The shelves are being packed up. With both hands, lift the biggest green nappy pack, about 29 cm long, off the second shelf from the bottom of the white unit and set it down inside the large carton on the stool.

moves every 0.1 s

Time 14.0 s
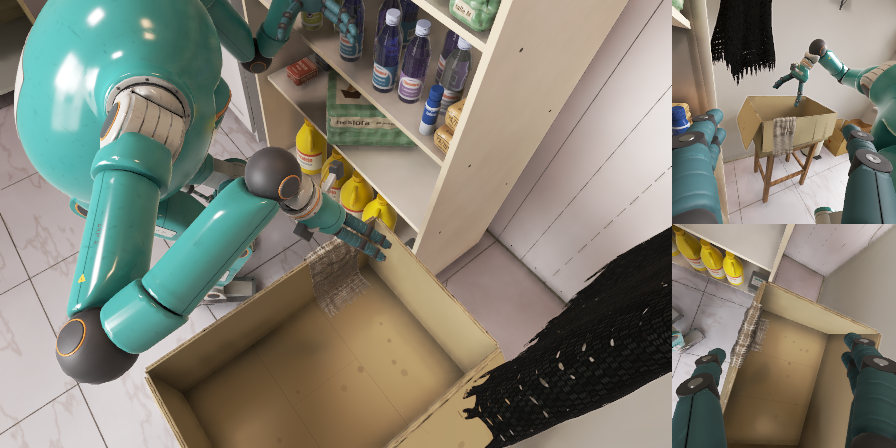C560 R508667340542590513581469450126t500425646i512574647m488574647e430639286 L492648448517508402402490482126t500575645i512426647m488426647e446709505

hold
R501500502502500500500 L500501499
R503501505504499501500 L500504497501500502500
R504501509507499503500 L499507495502499503500
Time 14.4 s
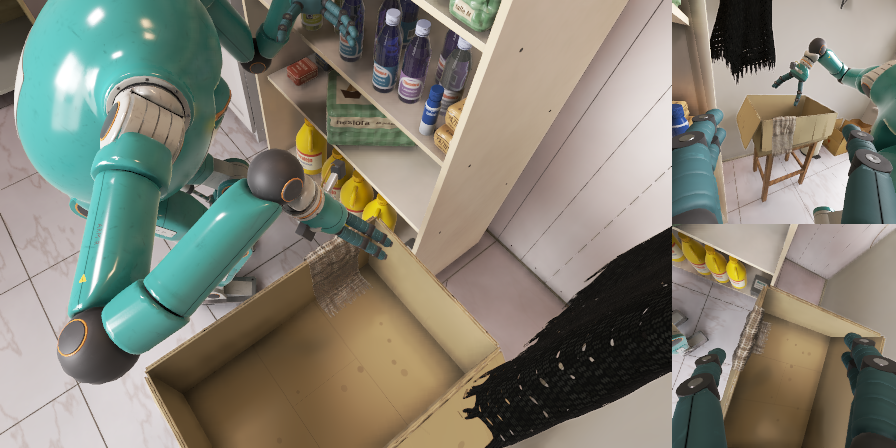C560 R508667342541590517582472449126t500425646i512574647m488574647e430639286 L492649447517509402402489482126t500575645i512426647m488426647e446709505

R506502513509499504500 L499510493502499504500
R508503518512499505500 L499514491503499506500
R509504523515498506500 L500518489504498507500
R509504526516499507500 L500521489504497507500
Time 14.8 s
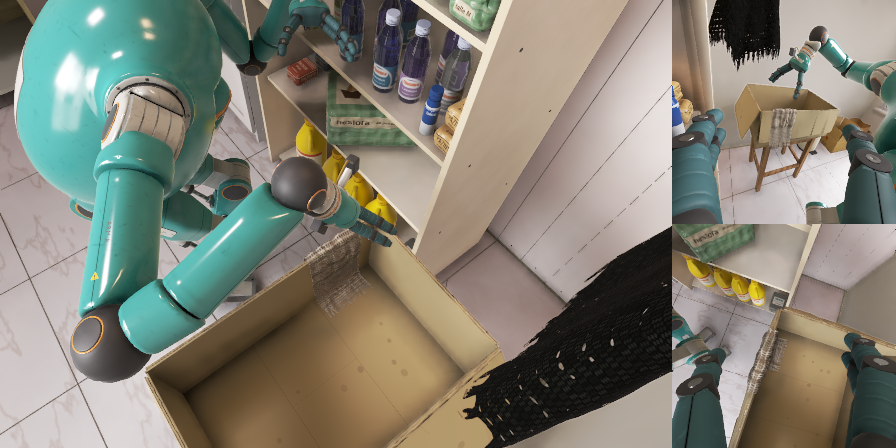C560 R511669351532588535584490447126t500425646i512574647m488574647e435637286 L492656443518515403404481479126t500575645i512426647m488426647e443710504

R509504527516501508500 L500522490504497508500
R508504528516502509500 L501523490504496508500
R507504528517502509500 L502524491504496507500e486506493
R506505527516503508500 L502523492504496506500
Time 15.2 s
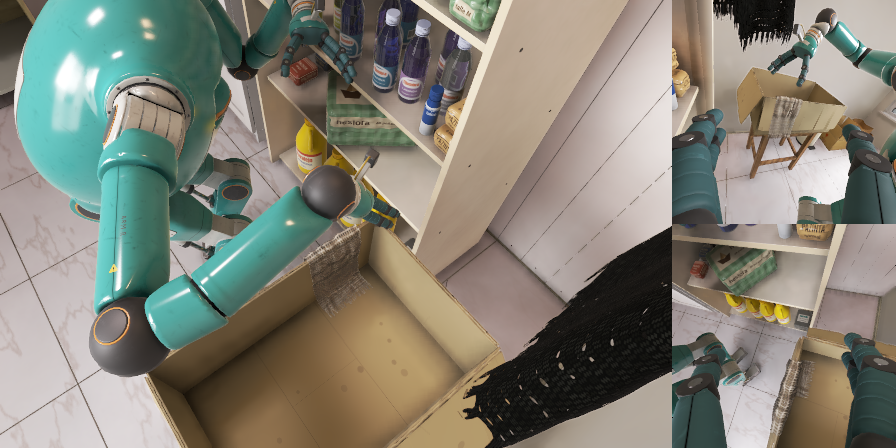C560 R514670364522581554583514446126t500425646i512574647m488574647e442634287 L493666439522523405408472472126t500575645i512426647m488426647e437713502

R505505528516503508500 L502523493504495506500
R504505528516504508500 L501524495503494506500
R502505527516505508500e510494503 L501524496503494506500
R501506527516506508500 L501525497503495506500
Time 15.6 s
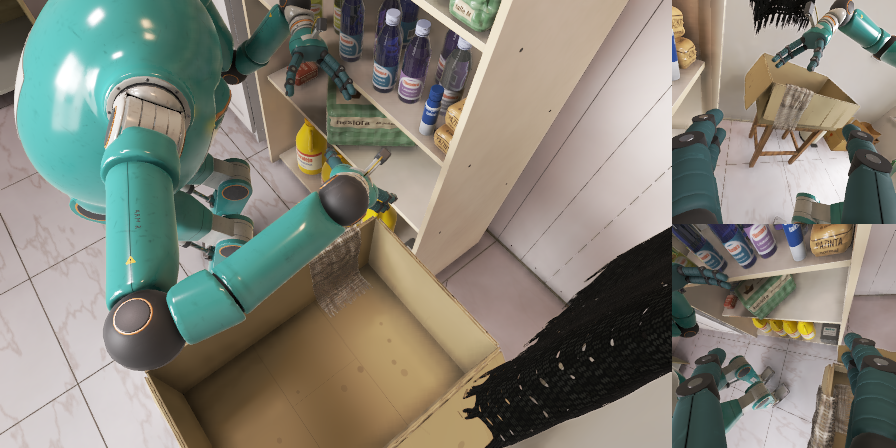C560 R515672376516569571576537446126t500425646i512574647m488574647e447631288 L493677436527529408414465463126t500575645i512426647m488426647e429715501

R501507528516506507500 L501525498503494505500e480504493
R500507529516506506500 L501525499502493505500e477503492
R499508527516507506500 L500524500502493505500e476502494
R499509527516507507500 L499525501502493504500e475502495
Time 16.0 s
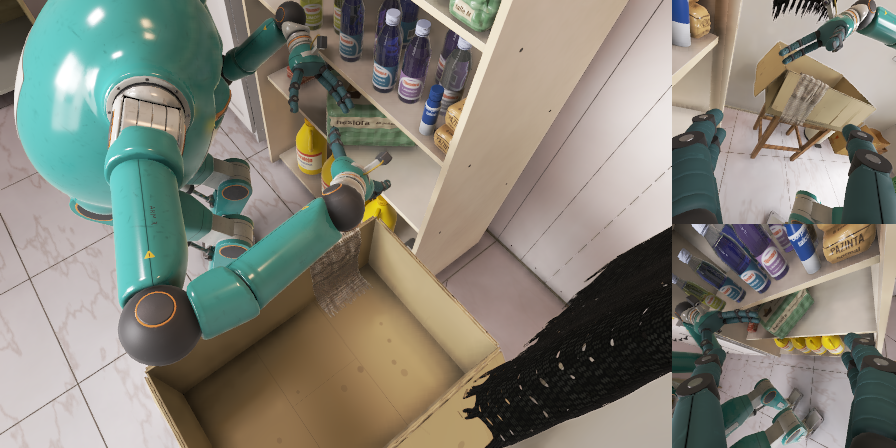C560 R515676389517552583566557451126t500425646i512574647m488574647e451630289 L494688436534534412421460454126t500575645i512426647m488426647e420716498

R499510528515507507500 L498526502502493504500e474501495
R498512529515507508500e510531502 L497526505502492504500e471500495
R496513529514507509500e509538503 L496526506502491503500e468499494
R495515529513506511500e511537506 L493526507502491503500e465498493
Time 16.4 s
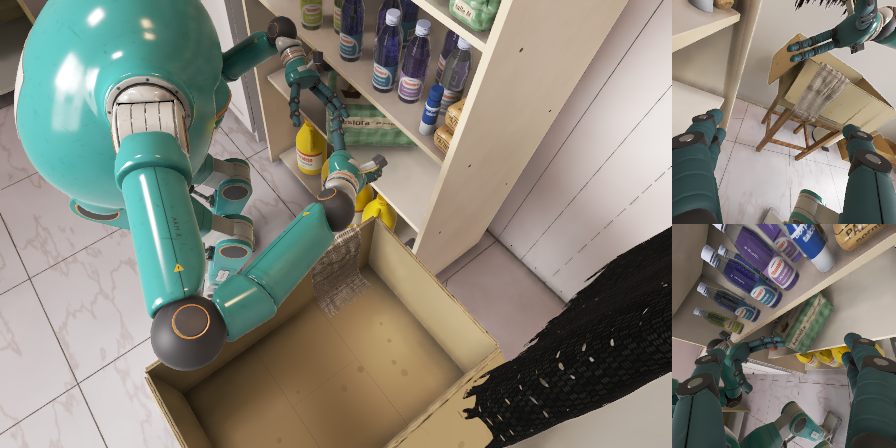C560 R514680402520536591553574459126t500425646i512574647m488574647e456642291 L492699438542539418429457444126t500575645i512426647m488426647e407717495

R495517529512505513500e513534509 L491526510501491503500e462495492
R494519530511504514500e516530511 L490525513501490502500
R493521530509504515500e518526513 L488525515501489502500
R493522529506503517500e521519513 L486524517501489502500
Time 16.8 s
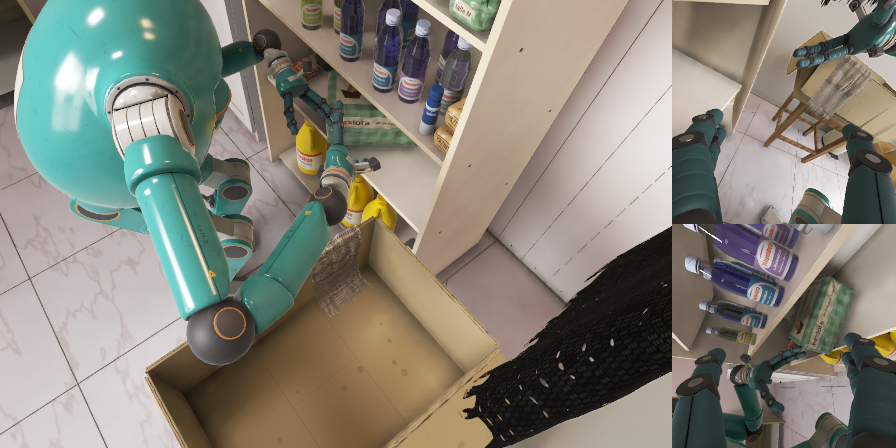C560 R511689416519526595532589469126t500425646i512574647m488574647e463655295 L487710444553541426440456433126t500575645i512426647m488426647e389713491

R492524528504502518500 L485524519501489501500
R492525529501502517500 L484523522500488501500
R491525529499502516500 L484521524500488500500
R491524527498502515500 L485519524500489500500
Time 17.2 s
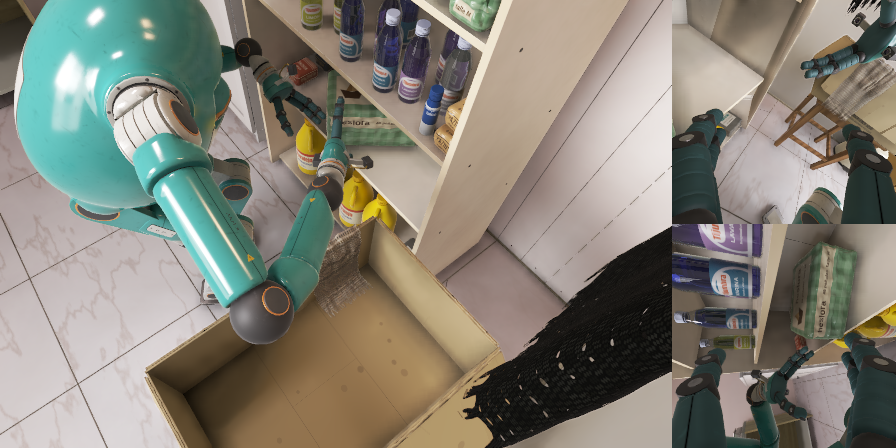C560 R507699428515529594508595469126t500425646i512574647m488574647e476658304 L481720454564542436453456424126t500575645i512426647m488426647e371706488

R491522523496502512500 L488516522500491500500
R492520520495503509500 L490513521500492500500e480486496
R492519519494503507500e534485528 L491512521500492500500e482487496
R490521524492504507500e536491536 L490512525499491500500e482486498
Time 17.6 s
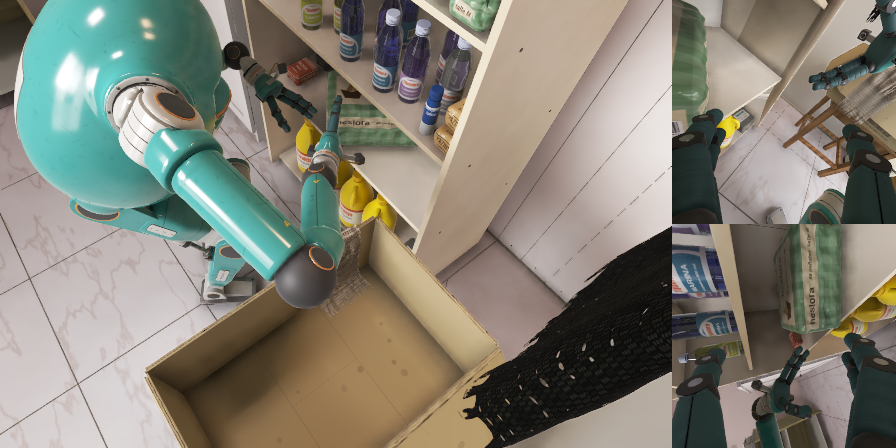C560 R503708437515538591495593463126t500425646i512574647m488574647e492652315 L476725463572542444463455419126t500575645i512426647m488426647e361699486

R487527532488506506500e542495552 L489514535498489500500e482485502
R485530537485508502500 L491516541498488500500e485487504
R485529536483509499500 L495514542497488499500e491491505
R487525534483509496500 L499511540497489499500e496496505
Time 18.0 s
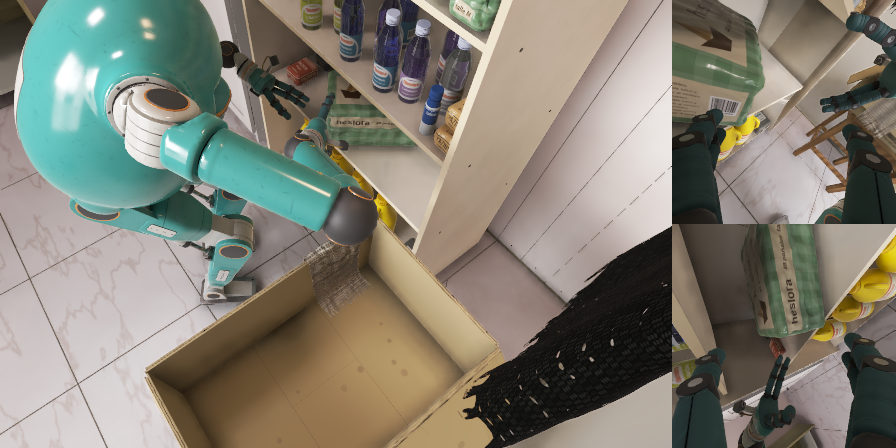C560 R498720452525556579488583445126t500425646i512574647m488574647e508652342 L473731481581539456477452415126t500575645i512426647m488426647e355694488

R488523534484508494500 L501510540497490500500e500500506
R488521534485508493500 L504509540496490500500
R489519534486509491500 L506508540496491500500
R490518533488510490500 L508507540496491500500
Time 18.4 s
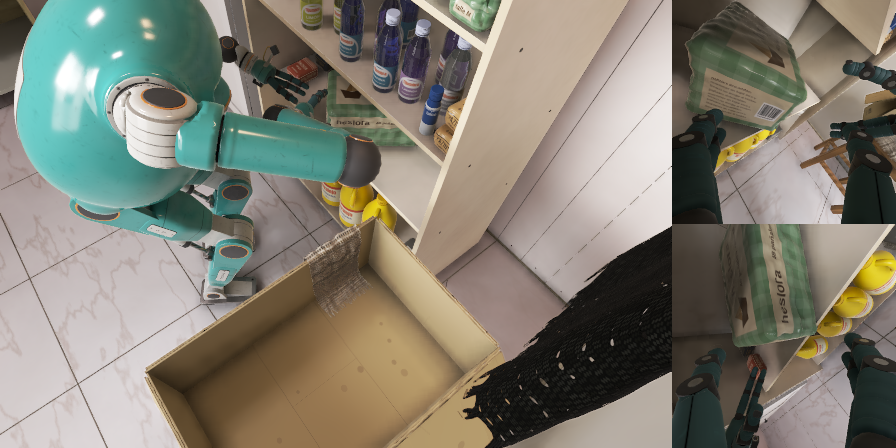C560 R493729467542566562491571430126t500425646i512574647m488574647e511658374 L475735499586537466489447416126t500575645i512426647m488426647e356695492

R491517532490510489500 L510507539495491500500
R493515529492510488500 L511507536495492501500
R494513525495510486500 L511505531496493501500
R496510519497510487500 L509504525496494501500
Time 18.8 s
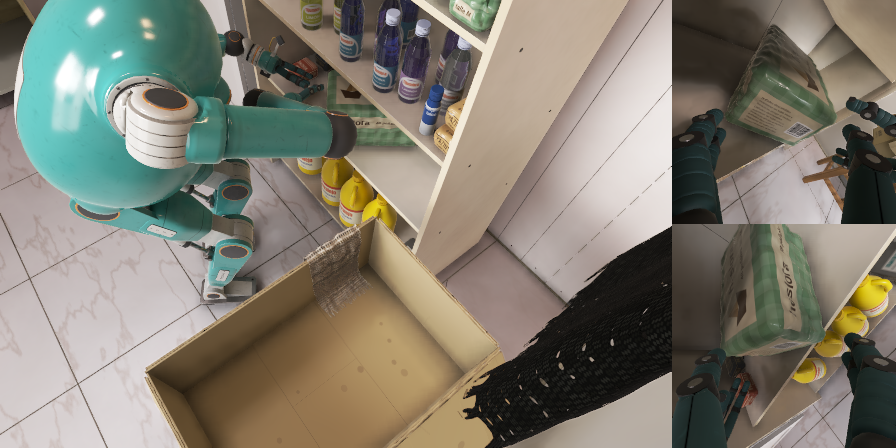C560 R491735478563561548493566425126t500425646i512574647m488574647e501668398 L479737514590535473498441419126t500575645i512426647m488426647e361698497

R498507513499508489500 L507504519497496501500
R499504510500506491500 L505503513498497500500
R499503506500504494500 L504502508499498500500
R499501503500502496500 L502501505
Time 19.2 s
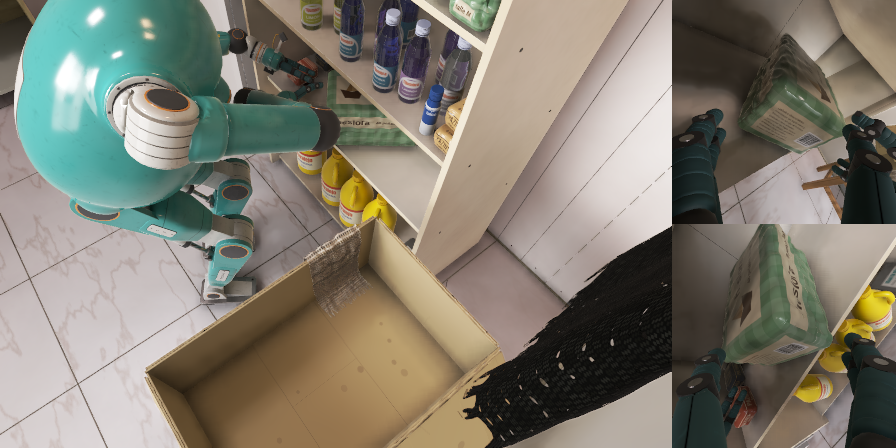C560 R490736482573553542495567426126t500425646i512574647m488574647e493674407 L481738519590535475502439421126t500575645i512426647m488426647e364700500

hold
hold
hold
R508500500t500503500i500499500m500499500 L505500499500499500500t500497500i500501500m500501500
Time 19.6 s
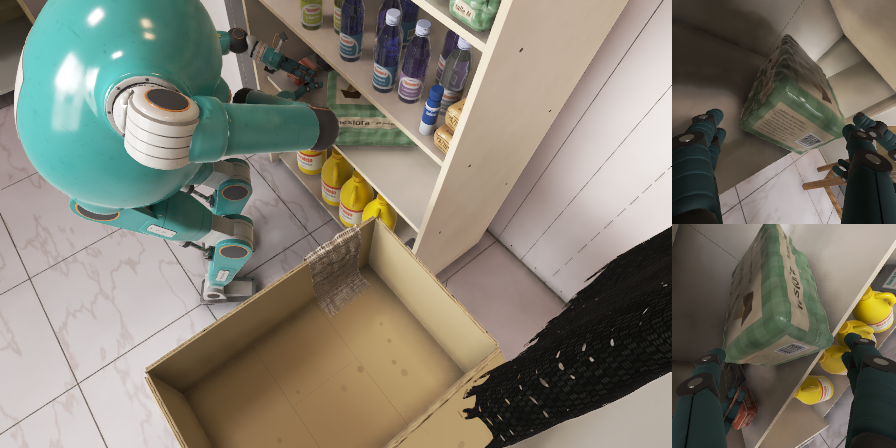C560 R491736482574552542495567426126t500426646i512573647m488573647e493674407 L482738519591535476502439421126t500574646i512426647m488426647e364700500

R516500500t500510504i500492503m500492503 L511499499499498500500t500490504i500508503m500508503e508506499
R526500499t500503500i500497500m500497500 L518499499499496500500t500497500i500503500m500503500e512508498
R533500499t500507502i500494502m500494502 L523499500500494500500t500492502i500506502m500506502e515510499
R542499498500499500500t500519503i500486503m500486503 L529498500500495500500t500481504i500515504m500515504e520512501
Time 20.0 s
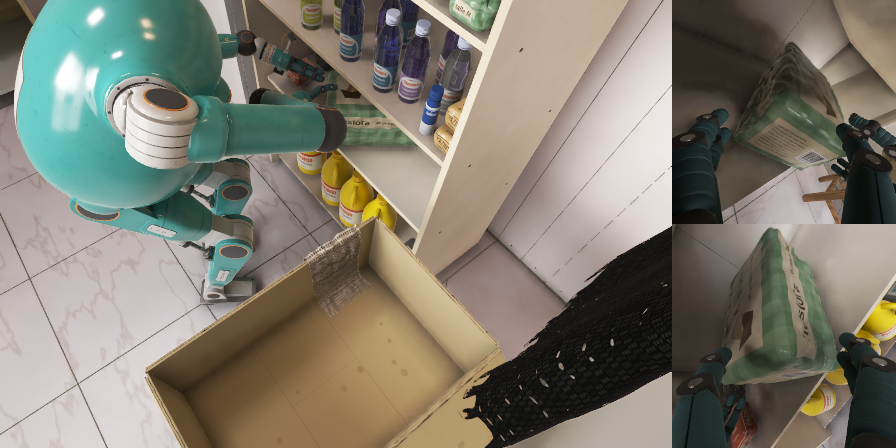C560 R503736482574552542495567426117t500433648i512567648m488567648e497671404 L490738519592535481507439421117t500566648i512432648m488432648e368703500

R548499498500498500500t500499500i500501500m500501500 L533498500499496500500t500501500i500500499m500500499
R551499498500497500500t500508501i500493501m500493501 L535498500499497500500t500493501i500507501m500507501
R551500499500496500500t500489496i500507497m500507497 L535498499499498500500t500511496i500492497m500492497
R551501502t500501499i500501499m500501499 L535500497499501500500t500499499i500500499m500500499
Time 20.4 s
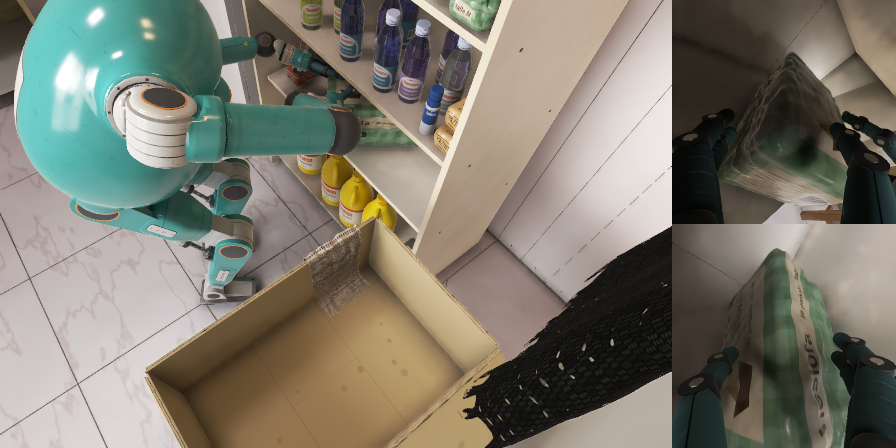C560 R525736482572552545499567425110t500437648i512564649m488564649e503665398 L505737520593534484509437423111t500564648i512436649m488436649e380709502

R547505506500498500500t500491497i500507497m500507497 L532504494499504500500t500509497i500494498m500494498
R535511512 L525509489i500496498m500496498
R522516516t500494498 L518512486500502500500
R511515515 L511511486
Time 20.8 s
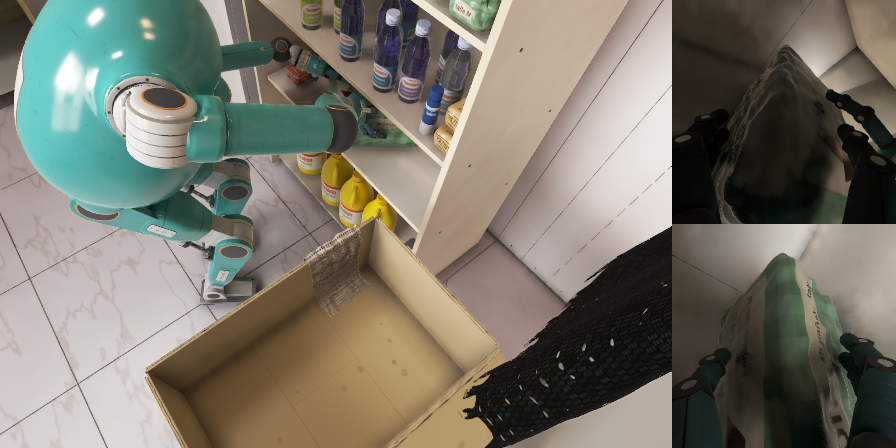C560 R539740487572552546499566425122t500431646i512569647m488571646e502665400 L515741516592534480506437423122t500570646i512432647m488430646e390712504

R505511512 L506509489
R502507508m500497501
Rm500495502 L502503494
Rm500493503 Lm500504502
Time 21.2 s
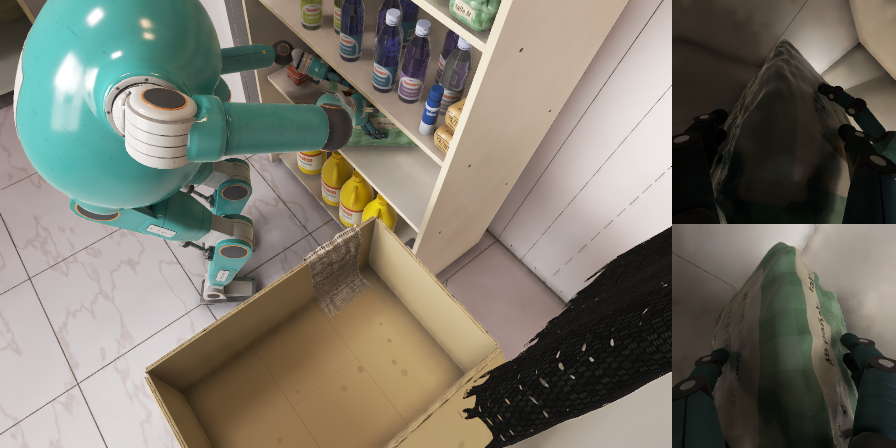C560 R540742489572553546499566425126t500429645i512569646m488574645e499668403 L516742514592535480507438422124t500570646i512431646m488427645e392713503

Rm500492503 Lm500505502
Rt500505500i500495500m500489502 Lt500496500i500505500m500509502
Rm500491502
Rt500505500i500495500m500497501 Li500505500m500503501
Rt500505501i500494500 Lt500497499i500505500
Ri500493501m500497502 Lt500497500i500505500
Ri500493501 Lt500497500i500505500
Rt500505501i500492501 Lt500497500i500505500
Lt500497500i500505500
Ri500497501 Lt500497500i500506500
Rt500506502i500492502m500490503 Lt500497500i500506500
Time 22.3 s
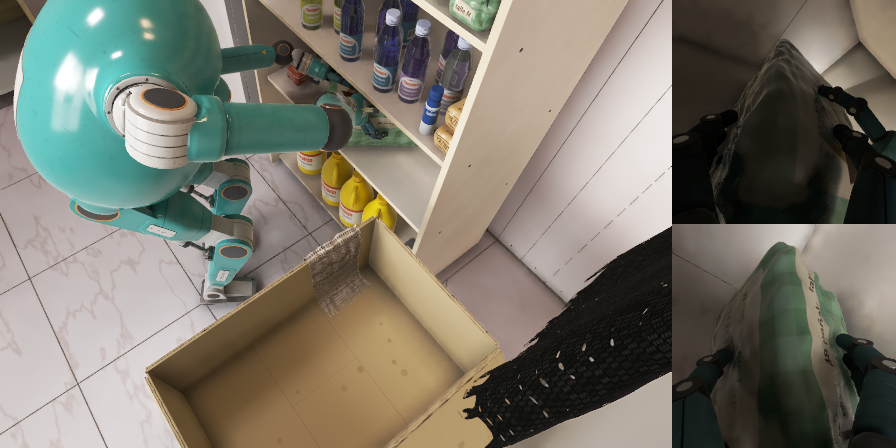C560 R540742489572553546499566425118t500433645i512564646m488574645e499668403 L516742514592535480507438422112t500564645i512443646m488428645e392713503

Rt500521504i500480503m500479506 Li500506501
Rt500536502i500469502m500467506 Lt500497501i500506501
Rt500538500i500468501m500466505 Lt500501501
Rt500532498i500473499m500469503
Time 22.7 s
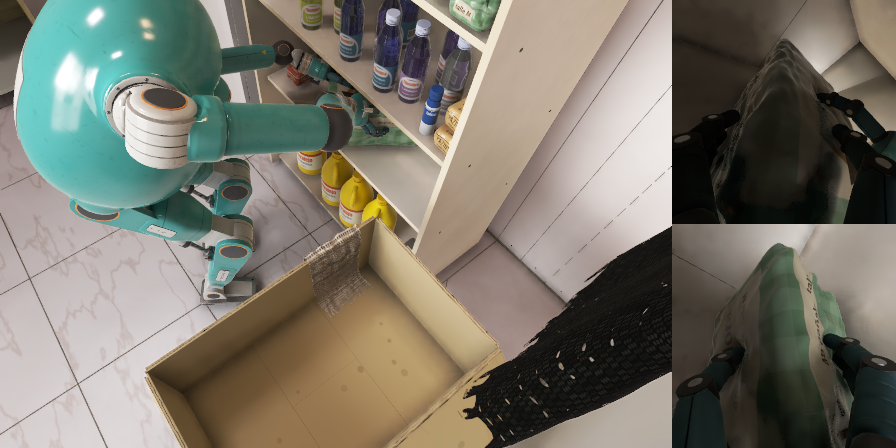C560 R540742489572553546499566425088t500450648i512548648m488563648e499668403 L516742514592535480507438422110t500563645i512444646m488428645e392713503

Rt500528496i500478498m500470501 Lt500501500
Rt500527495i500479497m500470500 Li500505500
Rt500528494i500478497m500469499
Rt500529493i500476496m500468498 Lt500493501m500509503
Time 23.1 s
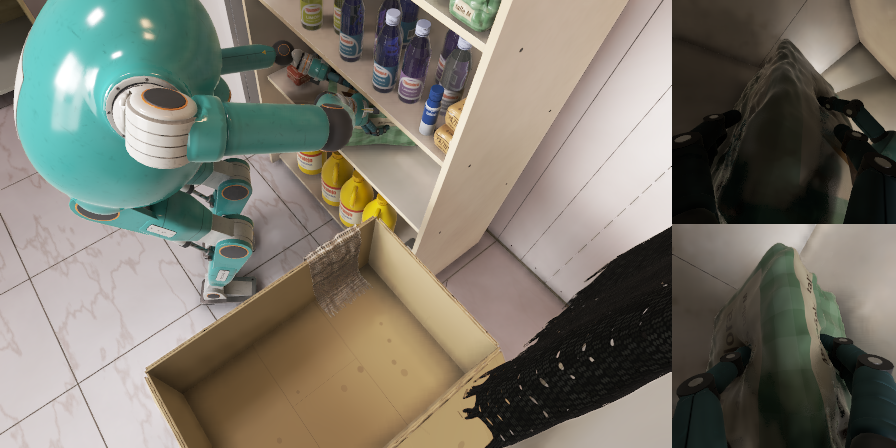C560 R540742489572553545499566425077t500456647i512543648m488558648e499668403 L516742514592535480507438422111t500565645i512446646m488428645e392713503

Rt500531492i500475495m500466497 L501502496t500478502i500515501m500521505
R498500503501499500500t500531491i500474494m500465496 Lt500464500i500526499m500532505
Rt500533490i500472493m500463495 L501502496498500499500t500463497i500529498m500534503
Rt500534490i500472494m500462495 Lt500469495i500526496m500532501
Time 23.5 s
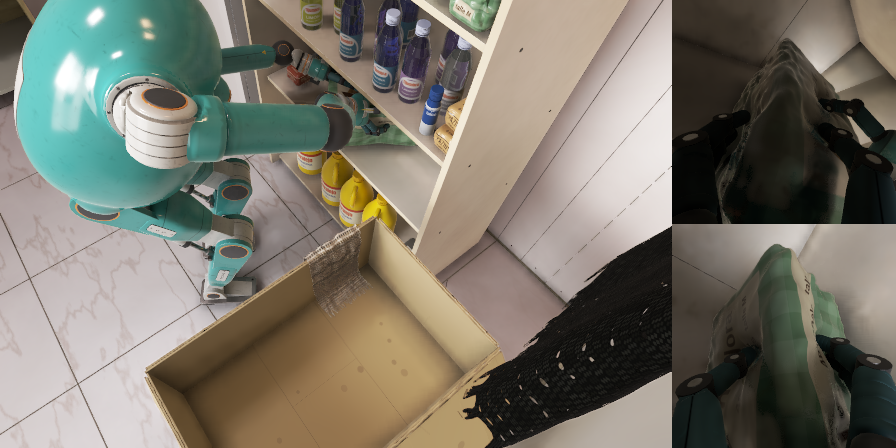C560 R540743489572553545499566425068t500461645i512538646m488554647e499668402 L516742514592535480507438422079t500545647i512457647m488440648e392713503

R497500503t500533490i500472494m500462495 Lt500473495i500524496m500530500
R497497503t500533489i500472493m500462494 L502498495t500474494i500524495m500530498
R497494503m500462494 L502495495t500474493i500524495m500531498
R496491504i500473493 L502492496t500473492i500525494m500532497
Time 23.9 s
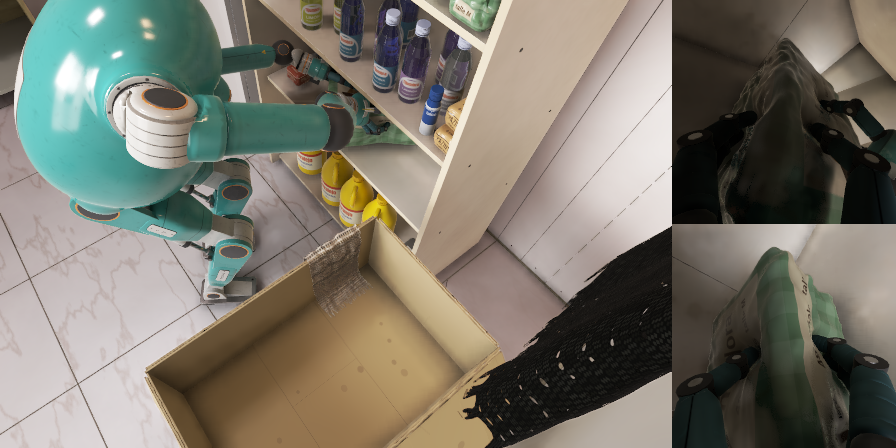C560 R541742489572553545498566425062t500464645i512535646m488552647e500667402 L516742514592535480507438422066t500538646i512464646m488447647e391713503

R496488504t500532490i500473493m500462494 L502489496t500468490i500530493m500536495
R496485504i500473493 L501487496t500469490i500529493m500536494e501501495
R495484504t500531490m500461494 L501487496t500472490i500529492m500534493
R495487504 L502489496t500475490i500529492m500532493
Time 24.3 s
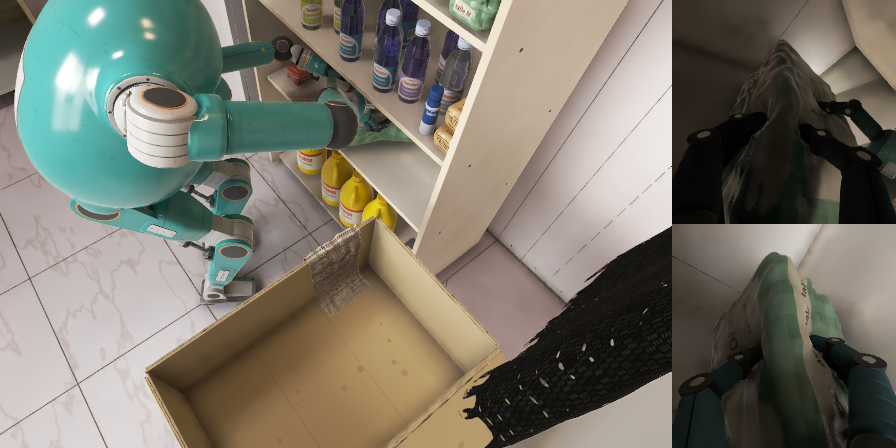C560 R541738489572553545499566425059t500466644i512533646m488552647e502664401 L516738514592535480507437423038t500523643i512474645m488462646e391713502

Lt500475490i500529491m500531493
Ri500473492m500460493 Li500528491
Rt500530489 Lt500475489i500529490m500529492
hold
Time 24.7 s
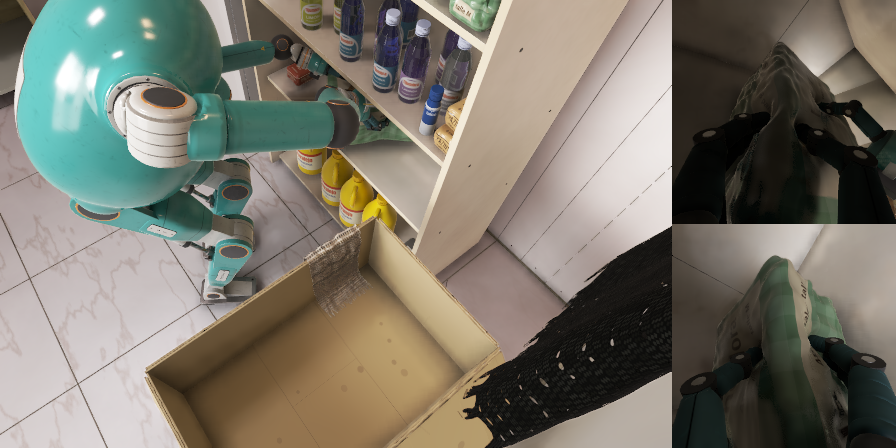C560 R541737489572553545499566425057t500468644i512532646m488552647e502664401 L516737514592535480507437422031t500520642i512478646m488467646e391713502

Ri500473492 Lt500476489m500528492
Lt500476489i500529489m500528492
R495496505m500459493
Lt500476489
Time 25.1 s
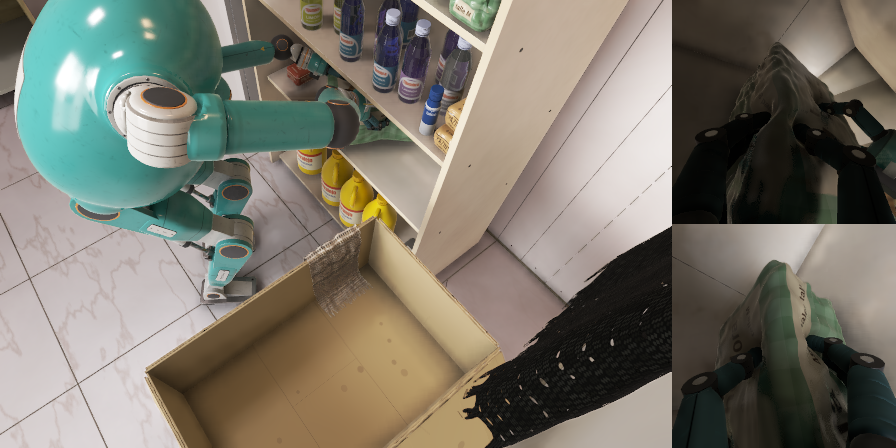C560 R541737489572553545499566425054t500470644i512531646m488551647e502664401 L516737514592535481507437422028t500519642i512479646m488469646e391713502

Ri500474492 Li500529489m500528492
L502496496
Ri500474492 Li500530488
Lt500476488
Rt500528490
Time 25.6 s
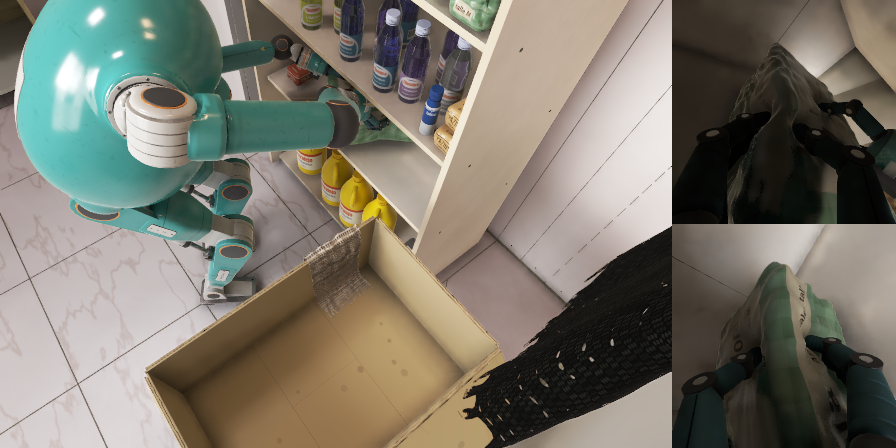C560 R541737489572553545499566425053t500470644i512530646m488551647e502664401 L516737514592535481507437422026t500518642i512479647m488471646e391713502

hold
Rt500528489i500474492
Rm500459493
hold
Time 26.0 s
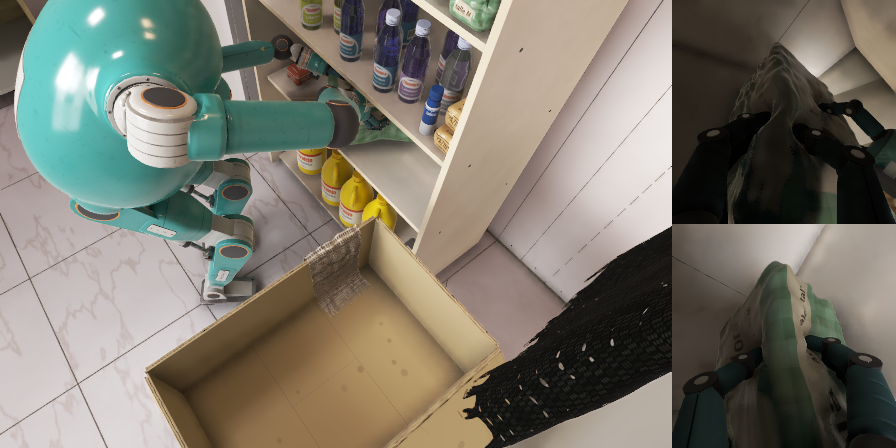C560 R541737489572553545499566425051t500471644i512529646m488550647e502664401 L516737514592535481507437422026t500518642i512480647m488471646e391713502

hold
hold
Lt500476488
Lm500527491
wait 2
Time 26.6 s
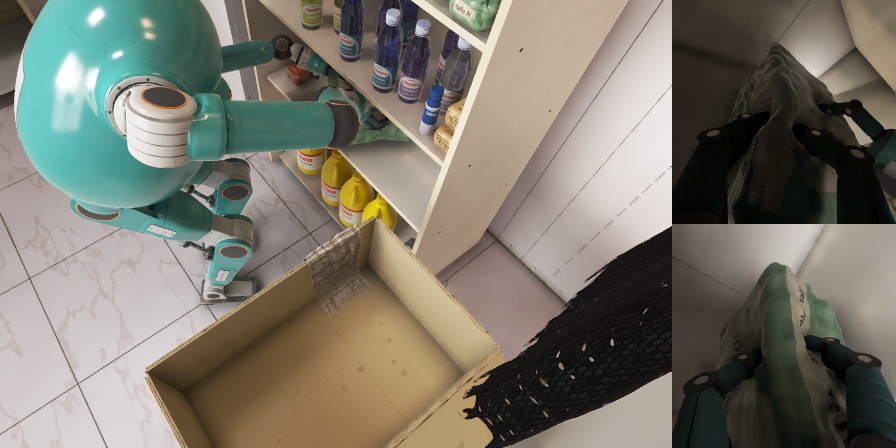C560 R541737489572553545499566425051t500472644i512528646m488550647e502664401 L516737514592535481507437422025t500518642i512480647m488471646e391713502

hold
Lm500526492
hold
hold
hold
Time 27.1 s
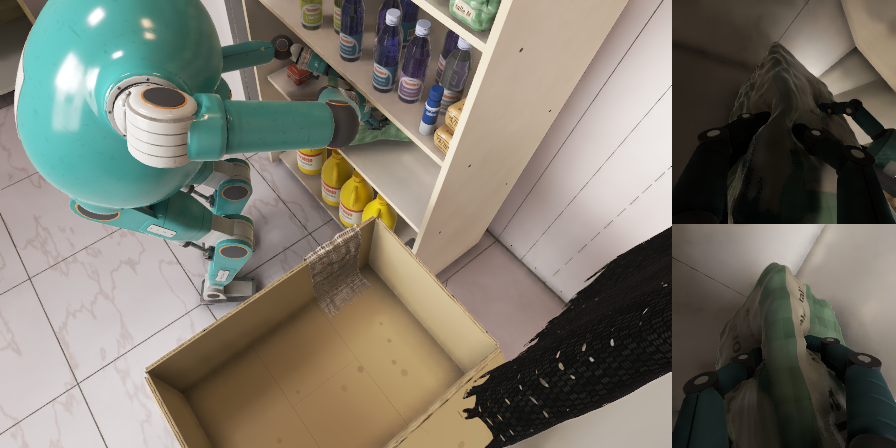C560 R541737489572553545499566425050t500472644i512528646m488550647e502664401 L516737514592535481507437422025t500518642i512480647m488471646e391713502

hold
hold
hold
hold
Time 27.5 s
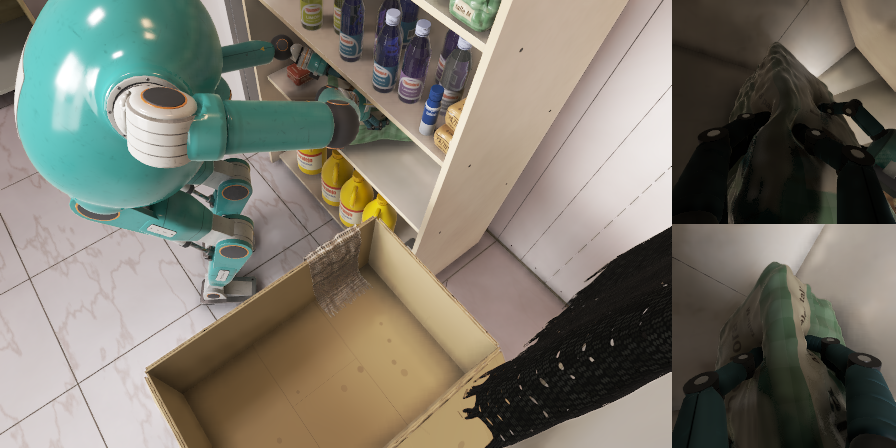C560 R541737489572553545499566425050t500472644i512528646m488550647e502664401 L516737514592535481507437422025t500518642i512480647m488471646e391713502

R492493499501500500500 L501493490
R490490491501501501500t500528489i500474491m500462492 L499490484499502499500
R486489482501502501500e510489486 L496488475499504499500
R483489475501502501500m500462493 L493488469498505499500
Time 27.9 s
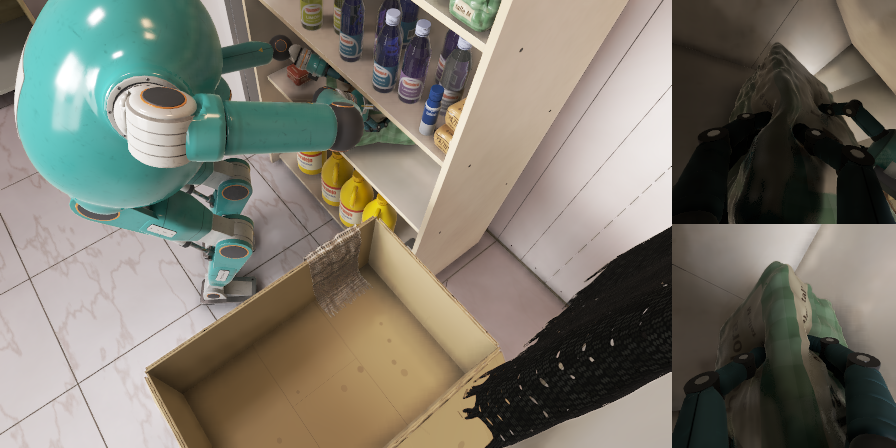C560 R539735483572554543497566425047t500472644i512528646m488546646e505661397 L515735509591535479506437422025t500518642i512480647m488471646e390713499

R480488467500504502500i500474491 L491488462498506500500t500476488
R478488461500505503500 L490488455498507500500
R477488457499506503500 L489489452496508500500
R476489456498506504500t500528489 L488491452495508501500i500530487
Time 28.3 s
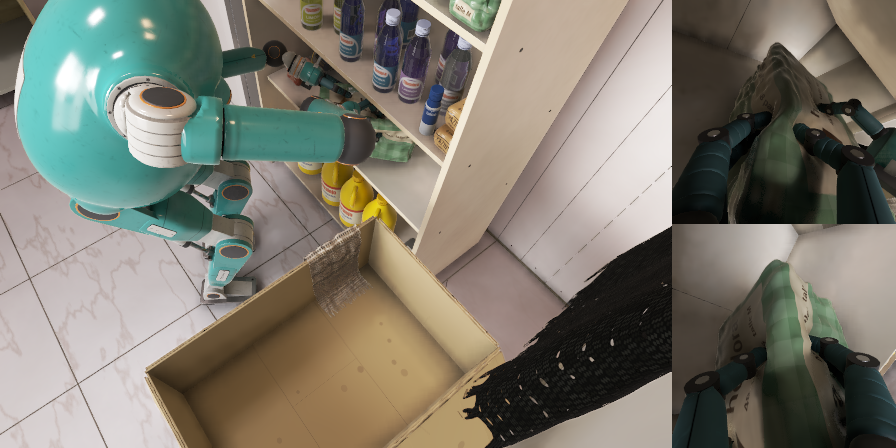C560 R532733465573557537488564424046t500473644i512527646m488545646e510658385 L510732493588537470501436423025t500518642i512480647m488471646e385712493

R475488457496507505500 L488491453494509502500e493498483
R475487457495508505500m500463493 L487490453493509503500e495499485
R475485457494508506500 L488489454491510503500e497499489
R475484458494508507500i500474491 L488488454490510504500e499500491
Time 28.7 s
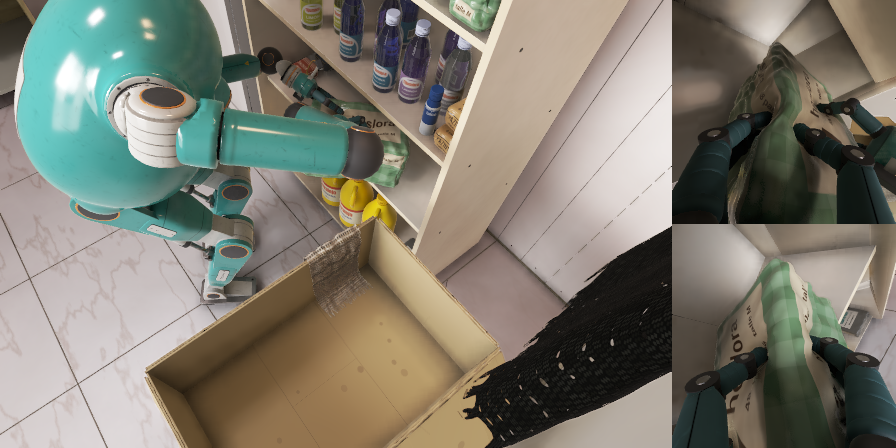C560 R523730445572565523474556421045t500473644i512527646m488545646e512654375 L504730474582538457496429429025t500518642i512480647m488471646e383711487

R476481459493509508500 L489485454490511505500e502501493
R476478460493510509500 L488482455490511505500
R477473462493510509500m500463492 L490477458489511506500
R478469463492511510500 L491473459489512507500
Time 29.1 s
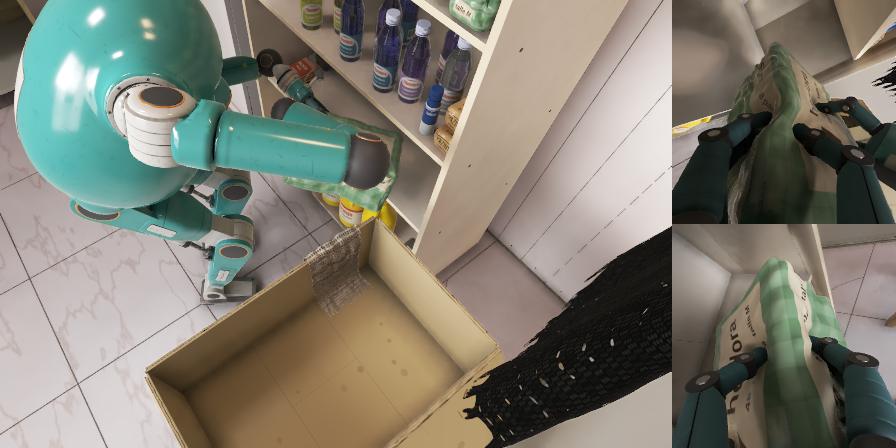C560 R514722425565575505457543421045t500473644i512526646m488544646e514648366 L499725457571539441494421440025t500517642i512480647m488471646e384712484

R480464467493511510500 L493466462490513506500
R482459471494512510500 L494461466491512506500e525508498
R485454476495512509500e502459490 L496455471491512505500m500526492e533509498
R488450481496511508500m500463492e500449493 L499450476492512505500e542509501
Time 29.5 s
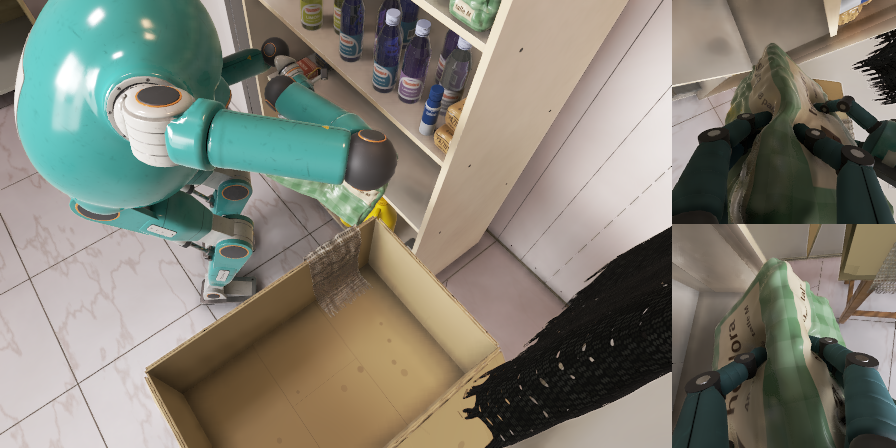C560 R507707411553584487438528426045t500473644i512526646m488544646e515635358 L497711444556539427493414450025t500517642i512480647m488472645e394715485

R491447485497511507500e497451490 L501446480494512504500e551508504
R493447487498511506500e493451488 L502445482495511503500e556505503
R495447488499510505500e488448486 L502444482496510502500e560501500
R497447488500510504500e485453481 L503442483497509501500e564496498
